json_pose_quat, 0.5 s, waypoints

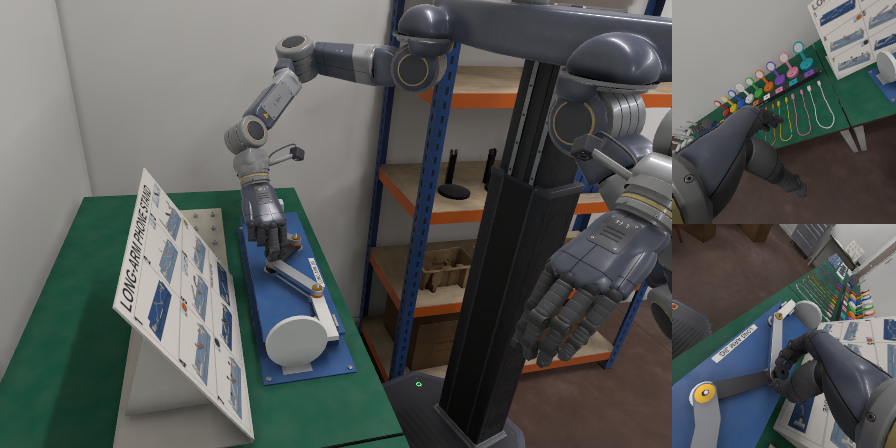R 446 -153 97, 0 0 -100, 7 100 0, 19, tips 15 29 124, 24 62 125, 5 64 125, -10 42 56, -22 42 51. L 337 398 279, 0 0 -100, -100 0 0, 96, tips 15 12 123, 21 -106 124, 4 -106 125, -13 -107 122, -28 -104 102. Base. Camera 781 628 613, -47 -75 -47, -87 50 6
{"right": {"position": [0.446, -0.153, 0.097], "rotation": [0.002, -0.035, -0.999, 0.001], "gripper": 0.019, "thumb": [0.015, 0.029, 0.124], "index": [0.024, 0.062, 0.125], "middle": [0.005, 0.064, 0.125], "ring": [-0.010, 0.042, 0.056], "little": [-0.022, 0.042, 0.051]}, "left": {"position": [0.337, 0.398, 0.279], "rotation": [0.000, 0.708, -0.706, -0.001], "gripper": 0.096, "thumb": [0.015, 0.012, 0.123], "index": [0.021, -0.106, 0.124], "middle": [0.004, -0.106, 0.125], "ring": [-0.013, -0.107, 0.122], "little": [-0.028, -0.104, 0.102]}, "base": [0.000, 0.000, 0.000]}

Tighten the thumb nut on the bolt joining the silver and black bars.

{"right": {"position": [0.446, -0.153, 0.096], "rotation": [0.003, -0.266, -0.964, 0.003], "gripper": 0.006, "thumb": [0.015, 0.028, 0.124], "index": [0.024, 0.063, 0.125], "middle": [0.005, 0.065, 0.125], "ring": [-0.010, 0.041, 0.056], "little": [-0.021, 0.041, 0.052]}, "left": {"rotation": [0.000, 0.708, -0.706, -0.002]}}
